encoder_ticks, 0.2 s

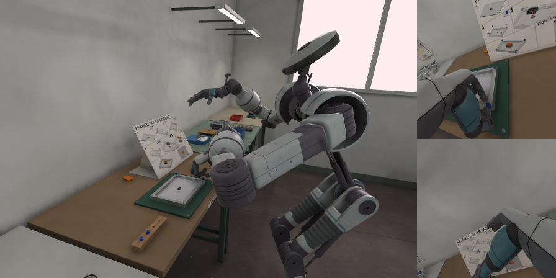R joints 24 65 30 138 -115 61 -80, 609 -339 1165, 49 76 -43, 82 -57 -9, 119, tips 21 -14 152, 30 130 154, 6 130 155. L joints 100 34 -90 131 36 -104 104, 565 8 840, -2 0 -100, -98 -21 2, 9, tips 24 -37 133, 26 -80 135, 9 -54 92. Torso joints 397. Camera 549 1076 1385, 0 -95 -30, -100 -1 4
2324,2787,2386,3613,738,2736,1133,119,21,-14,152,30,130,154,6,130,155,3187,2432,1028,3542,2455,870,3231,9,24,-37,133,26,-80,135,9,-54,92,397

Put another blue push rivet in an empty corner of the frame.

2324,2788,2385,3614,737,2737,1134,119,21,-14,152,30,130,154,6,130,155,3206,2463,1023,3567,2434,878,3234,9,24,-38,133,26,-80,135,9,-54,92,397
